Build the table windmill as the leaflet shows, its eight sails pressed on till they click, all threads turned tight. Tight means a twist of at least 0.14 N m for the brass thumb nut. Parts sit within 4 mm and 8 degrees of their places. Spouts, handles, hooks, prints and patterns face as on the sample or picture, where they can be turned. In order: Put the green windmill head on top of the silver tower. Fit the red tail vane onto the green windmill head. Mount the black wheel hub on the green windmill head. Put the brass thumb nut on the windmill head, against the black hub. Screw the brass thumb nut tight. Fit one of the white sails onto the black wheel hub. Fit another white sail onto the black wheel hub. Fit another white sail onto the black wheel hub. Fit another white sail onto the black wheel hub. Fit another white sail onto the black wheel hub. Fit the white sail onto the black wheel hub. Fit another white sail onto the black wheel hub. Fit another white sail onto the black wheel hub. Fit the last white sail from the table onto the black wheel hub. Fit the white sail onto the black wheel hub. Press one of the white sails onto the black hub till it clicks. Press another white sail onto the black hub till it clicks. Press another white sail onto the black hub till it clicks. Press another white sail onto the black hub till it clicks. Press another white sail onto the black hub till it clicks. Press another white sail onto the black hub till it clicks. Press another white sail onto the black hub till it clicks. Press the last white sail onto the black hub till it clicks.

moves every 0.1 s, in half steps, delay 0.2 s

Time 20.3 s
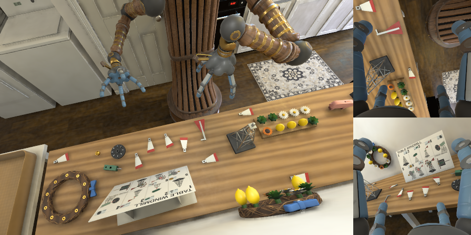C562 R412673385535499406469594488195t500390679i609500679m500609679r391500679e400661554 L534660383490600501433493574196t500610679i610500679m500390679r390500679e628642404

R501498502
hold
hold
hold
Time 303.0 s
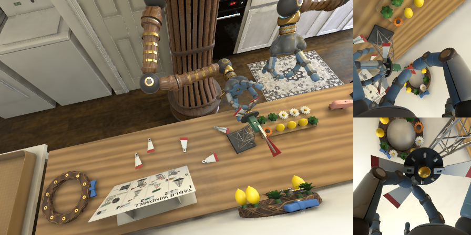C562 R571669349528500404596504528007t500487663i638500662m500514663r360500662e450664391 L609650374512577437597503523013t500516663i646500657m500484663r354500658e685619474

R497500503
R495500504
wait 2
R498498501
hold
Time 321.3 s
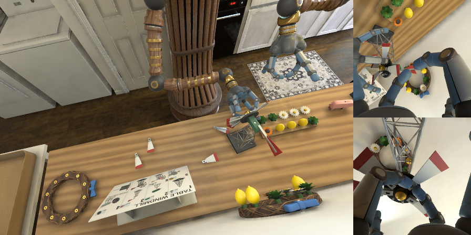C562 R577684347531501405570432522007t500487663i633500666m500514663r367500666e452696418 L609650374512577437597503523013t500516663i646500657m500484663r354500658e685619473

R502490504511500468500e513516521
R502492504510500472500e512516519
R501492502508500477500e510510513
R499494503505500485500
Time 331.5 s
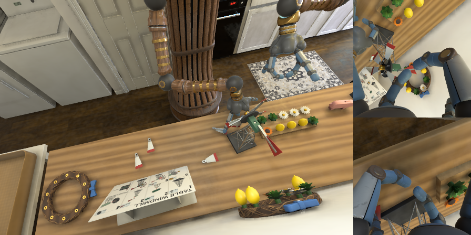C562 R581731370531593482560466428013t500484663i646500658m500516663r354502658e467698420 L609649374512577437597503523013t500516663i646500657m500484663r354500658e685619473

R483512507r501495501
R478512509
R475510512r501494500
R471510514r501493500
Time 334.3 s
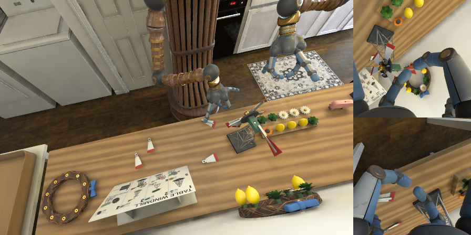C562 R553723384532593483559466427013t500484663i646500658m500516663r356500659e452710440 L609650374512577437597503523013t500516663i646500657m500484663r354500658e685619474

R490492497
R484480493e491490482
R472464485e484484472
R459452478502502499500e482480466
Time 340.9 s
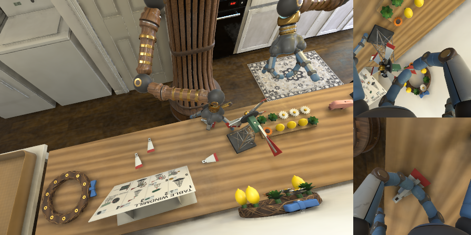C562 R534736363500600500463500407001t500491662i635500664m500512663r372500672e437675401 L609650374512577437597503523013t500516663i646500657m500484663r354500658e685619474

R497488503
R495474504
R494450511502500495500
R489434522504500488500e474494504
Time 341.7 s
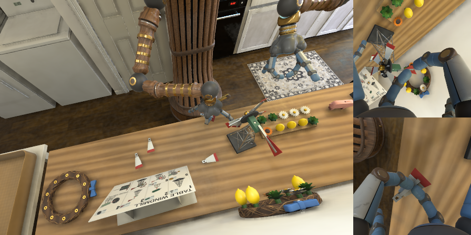C562 R532722369513599504464508407001t500490662i637500663m500511663r370500670e431674403 L609650374512577437597503523013t500516663i646500657m500484663r354500658e685619474

R478482541514500464500
R477486544514500464500
R476488547515500464500
R478490546515500464500e478554591
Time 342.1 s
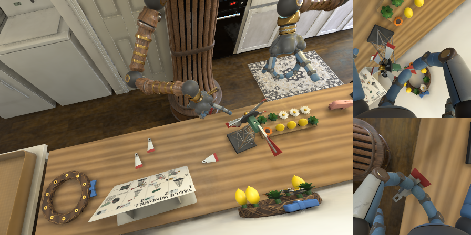C562 R529717378539591513468527409001t500490662i637500663m500511663r370500670e419686419 L609649374512577437597503523013t500516663i646500657m500484663r354500658e685619474

R478492546514500464500e486550592
R476488542514500464500
R477480533516500465500
R478472520516500465500
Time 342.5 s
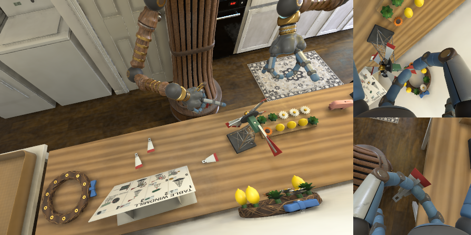C562 R525714388563575521477544413001t500490662i637500663m500511663r370500670e414698441 L609649374512577437597503523013t500516663i646500657m500484663r354500658e685619474

R485470495514500466500
R495472472514500466500
R501476461515498464500
R504480457515498464500
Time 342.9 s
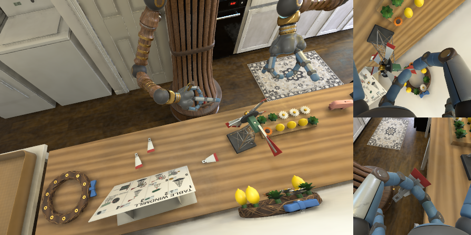C562 R522707389580553527490557418001t500490662i637500663m500511663r370500670e416706455 L609649374512577437597503523013t500516663i646500657m500484663r354500658e685619474

R506482457514500464500
R506484457514502464500
R504484457514502464500
R506482457514502464500e518496469
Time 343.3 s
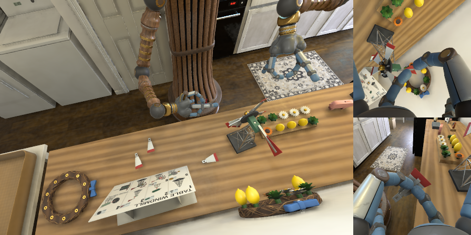C562 R523702380591526533508566425001t500490662i637500663m500511663r370500670e421707452 L609650374512577437597503523013t500516663i646500657m500484663r354500658e685619474

R506482457514502464500
R506480457512500465500
R505476455511500468500
R505472455511502474500
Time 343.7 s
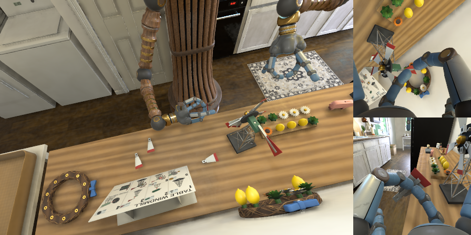C562 R524697370594497534526569433001t500490662i637500663m500511663r370500670e426707446 L609650374512577437597503523013t500516663i646500657m500484663r354500658e685619474

R502472467507502484500
R499476481501500493500
R497486493
hold
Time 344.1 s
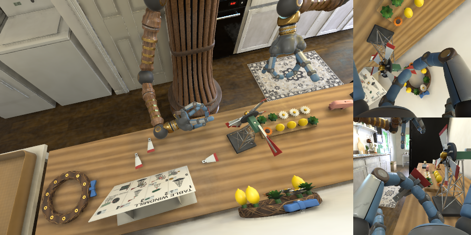C562 R525691361592480533538568437001t500490662i637500663m500511663r370500670e430704438 L609650374512577437597503523013t500516663i646500657m500484663r354500658e685619474

R499498503500502500500
hold
L498498501t500503500m500497500
L490502496t500505500m500495500
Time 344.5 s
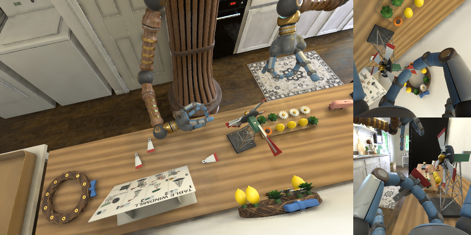C562 R525690360592479533538567436001t500490662i637500663m500511663r370500670e430704437 L609649374512577437597503523013t500516663i646500657m500484663r354500658e685619474

L480508489t500504500
R499500503 L461518477499504503500
L441524472500508506500
L422528473501514513500
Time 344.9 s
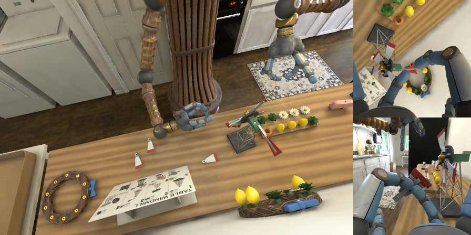C562 R525690360592479533538567436001t500490662i637500663m500511663r370500670e430704437 L606651372512577437597503523021t500521663i646500657m500480663r354500658e684620471

L412530480499522518500e474546467
L408526492498526522500e483552485
L407520505497528525500e486560497
L407516516497530525500e486562503
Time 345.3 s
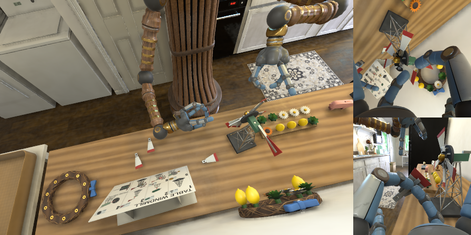C562 R525690360592479533538567436001t500490662i637500663m500511663r370500670e430704437 L588658366496577437599513510022t500521663i646500657m500479663r354500658e679627462

L408512524497530525500e485562506
L410510532498530527500e488564513
L413508540498530527500e487564516
L415504545496528527500e487564520
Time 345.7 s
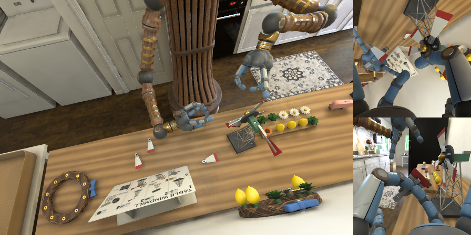C562 R525690360592479533538567436001t500490662i637500663m500511663r370500670e430704437 L567661370469573439594531489022t500521663i646500657m500479663r354500658e676639461

L418502548495528526500
L418500553495530526500
L419500555496530527500
L421498556496528527500
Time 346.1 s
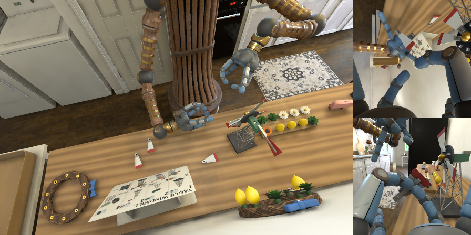C562 R525690360592479533538567436001t500490662i637500663m500511663r370500670e430704437 L548662379444564447583547469022t500521663i646500657m500479663r354500658e673651464

L423496559494528528500
L423496561493528526500
L425496560493526526500
L425498560494526528500
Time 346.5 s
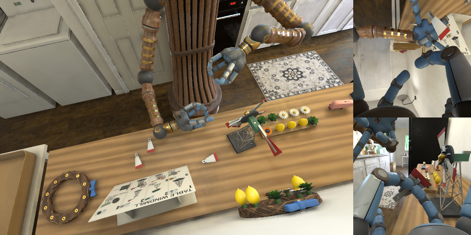C562 R525690360592479533538567436001t500490662i637500663m500511663r370500670e430704437 L530662391423549459564560452022t500521663i646500657m500479663r354500658e668665469

L425498560494528528500
L425500560493526526500
L425504560493526526500
L423510561494526528500
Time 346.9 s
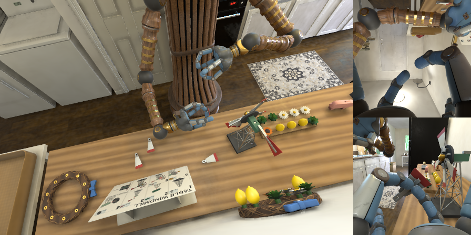C562 R525690360592479533538567436001t500490662i637500663m500511663r370500670e430704437 L513661405408530474540568439022t500521663i646500657m500479663r354500658e661677473

L430518552496524527500
L461536522496520523500e447560530
R501498502 L496552491495518519500e447562545
L528554467495514515500e445560550
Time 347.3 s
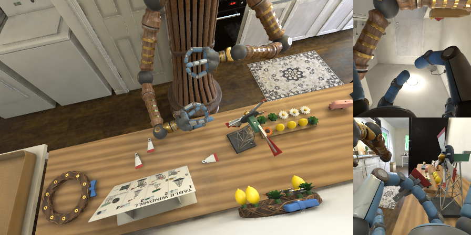C562 R525690360592479533538567436001t500490662i637500663m500511663r370500670e430704437 L497663416401510490514571431022t500521663i646500657m500479663r354500658e652688475

L554550448497508510500e457544537
L570546437e481520516
L575542435e496502500
L574540433499502498500e500496489
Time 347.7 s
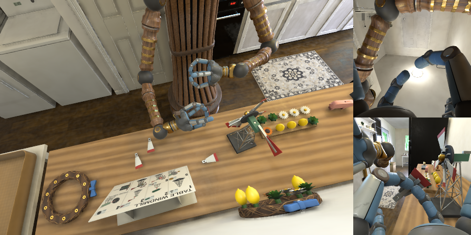C562 R525690360592479533538567436001t500490662i637500663m500511663r370500670e430704437 L505675408400500498501570429022t500521663i646500657m500479663r354500658e641700486

L573540434e501492480
L571538435e503490475
L570538433e505488470
L568540429e505486464
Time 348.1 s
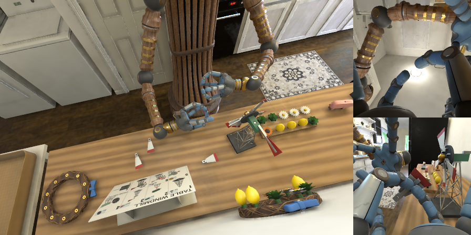C562 R525690360592479533538567436001t500490662i637500663m500511663r370500670e430704437 L521684393400500499500570428022t500521663i646500657m500479663r354500658e640700485

L566540428e502482456
L557538432e498480453
L540536439e494480453
L519528456e492486460
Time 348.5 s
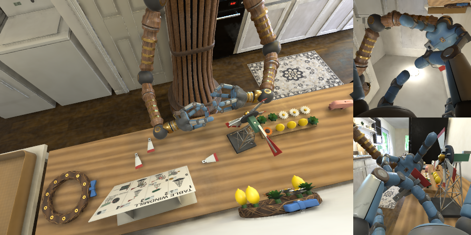C562 R525690360592479533538567436001t500490662i637500663m500511663r370500670e430704437 L536693377400500500500570428022t500521663i646500657m500479663r354500658e641697477

L497516476e491492473
L487506490e492498486
L491500499e496500495
Le499500498
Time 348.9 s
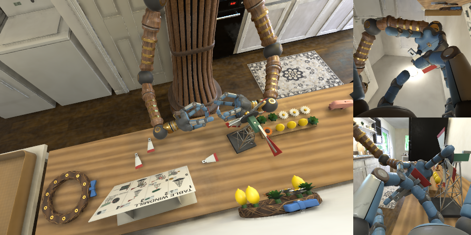C562 R525690360592479533538567436001t500490662i637500663m500511663r370500670e430704437 L539698368400500500500570428022t500521663i646500657m500479663r354500658e639694469

hold
hold
hold
L488498503
L477498503501498502500
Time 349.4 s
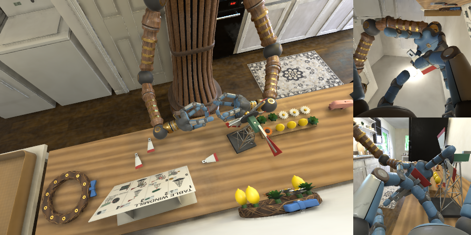C562 R525690360592479533538567436001t500490662i637500663m500511663r370500670e430704437 L539698368400500499501570428022t500521663i646500657m500479663r354500658e639695469

L465500503
L456502503501498502500e483504490
L456500503e486502486
L462498502e486502486
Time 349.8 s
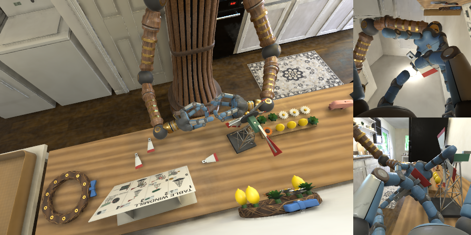C562 R525690360592479533538567436001t500490662i637500663m500511663r370500670e430704437 L534698368400499498501570429022t500521663i646500657m500479663r354500658e637696469

L475498502e489502489
L484498502e493500492
L491498504
hold
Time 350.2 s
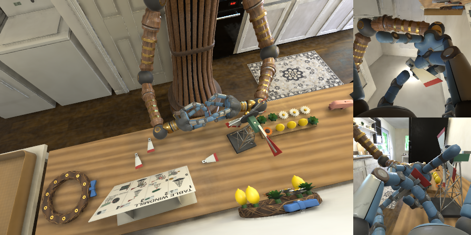C562 R525690360592479533538567436001t500490662i637500663m500511663r370500670e430704437 L526698368400499498501570429022t500521663i646500657m500479663r354500658e634697467

hold
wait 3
L503500501
hold
hold
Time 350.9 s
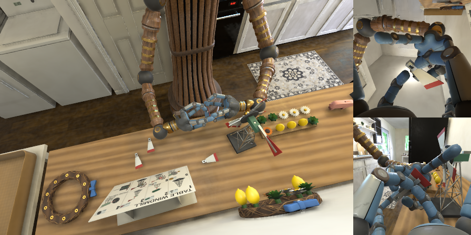C562 R525690360592479533538567436001t500490662i637500663m500511663r370500670e430704437 L525698368400499498501570429022t500521663i646500657m500479663r354500658e634697467

hold
Lt500495500m500505500
hold
Lt500495500m500505500
Lt500495500m500505500
Lt500495500m500505500
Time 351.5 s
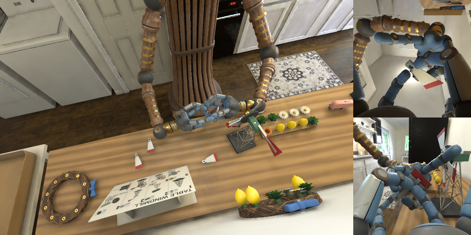C562 R525690360592479533538567436001t500490662i637500663m500511663r370500670e430704437 L525699368400499498501570429016t500517663i646500657m500482663r354500658e634697467

Lt500495500m500505500
Lt500499498i499500501m500502498
Ri503500498r498500499 Lt500497496i496500503m500505495r503500503
Rm500495497 Li493500506r507500506
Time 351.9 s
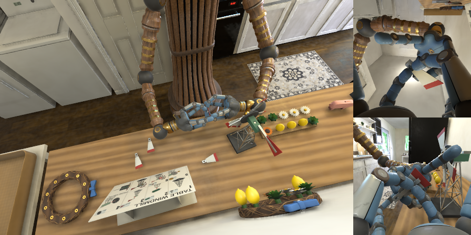C562 R525690360592479533538567437001t500490662i637500663m500511663r370500670e430704437 L525699368400499498501570429007t500513664i646500657m500486664r354500658e634697467

Ri503500498 Lt500496497i492500506m500506496r507500506
Rr498500499 Lt500495497i492500506m500507496r507500506
Li492500506m500508495r508500506
Rr498500499 Lt500494496i492500505m500509494r508500506
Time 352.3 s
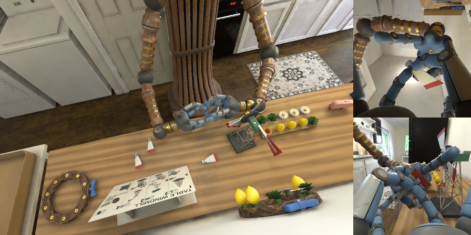C562 R525690360592479533538567437001t500490662i639500661m500511663r368500669e430704437 L525699368400499498501570429007t500513663i640500662m500486663r359500662e634697467

Li502500498r498500498
Li502500498r498500498
Li502500498r498500498
Li502500498r498500498
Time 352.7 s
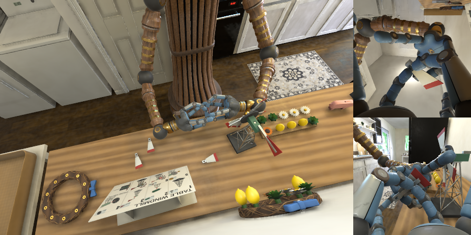C562 R525690360592479533538567437001t500490662i640500661m500511663r367500668e430704437 L525699368400499498501570429007t500513663i632500668m500486663r367500668e634697467

hold
hold
Li502500498r498500498
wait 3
Rt500501499m500498498r499500499
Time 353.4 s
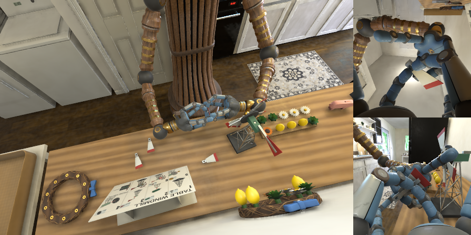C562 R525690360592479533538567437001t500490662i640500661m500511663r366500668e430704437 L525699368400499498501570429007t500513663i638500662m500486663r361500663e634697467

Rt500499500m500499500r501500500
Rm500501500r500500501
Rt500498500m500502500
Rt500497500m500503500
Rt500497500m500504500
Rt500494500i503500499m500508500r495500496
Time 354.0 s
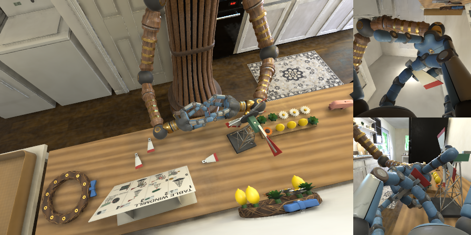C562 R525690360592479533538567436003t500489662i640500661m500512663r366500667e430704437 L525699368400499498501570429007t500513663i638500662m500486663r361500663e634697467

Ri501500500r491500492
Rt500496500i501500500m500504500
Ri502500499r491500492
Ri504500497r492500493
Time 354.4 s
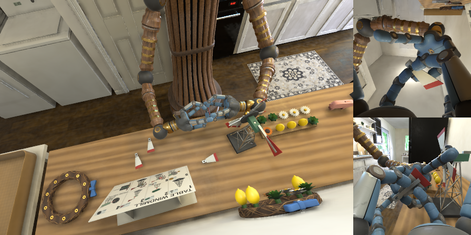C562 R525690360592479533538567436016t500483662i642500660m500518663r364500666e430704437 L525699368400499498501570429007t500513663i638500662m500486663r361500663e634697467

Ri502500499
Ri502500499r492500494
Rr493500494
R496500500r495500496
R486502497m500500501r497500497
R469504493
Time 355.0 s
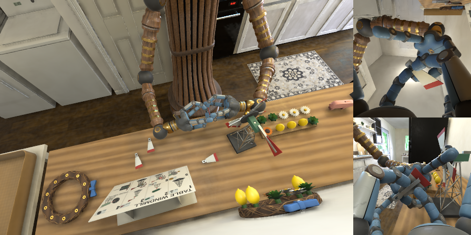C562 R525690360592479533538567436017t500482662i646500657m500519663r357500661e430704437 L525699368400499498501570429007t500513663i638500662m500486663r361500663e634697467

R454508486r498500498e481484484
R453510485r496500496
R463506489m500500499
R481502495
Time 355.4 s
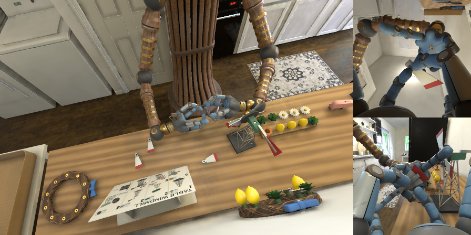C562 R519691358592479533538567437017t500482662i646500658m500519663r358500661e428702436 L525699368400499498501570429007t500513663i638500662m500486663r361500663e634697467

Rt500500501
hold
Rr495500496
hold
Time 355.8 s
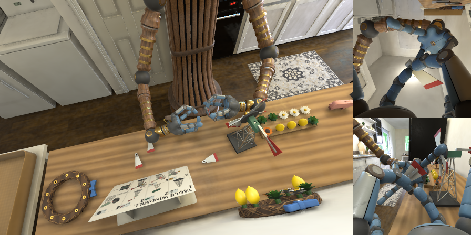C562 R513692356592479533538567436017t500482663i646500658m500519662r357500660e426701435 L525699368400499498501570429007t500513663i638500662m500486663r361500663e634697467

Rr497500497
hold
R502498504
R503498503
hold
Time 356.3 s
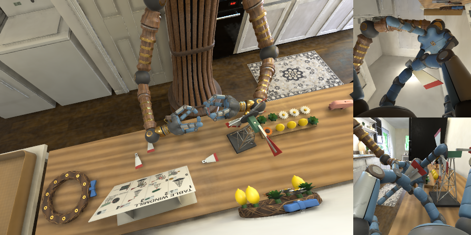C562 R514692356592479533538567436017t500482663i646500658m500519662r354500657e426701435 L525699368400499498501570429007t500513663i638500662m500486663r361500663e634697467

hold
hold
L498490512
L496478521498498501500
L492460533494494500500
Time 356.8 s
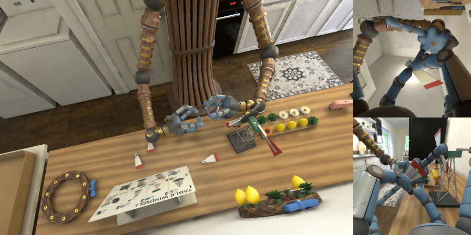C562 R514692356592479533538567436017t500482663i646500658m500519662r354500657e426701435 L525699368400499498501570429007t500513663i638500662m500486663r361500663e634697467

L489446541489490500500e515510543
L489436543484482498500e519510553
L494432539479476496500e517514558
L497434529474474495500e513512553
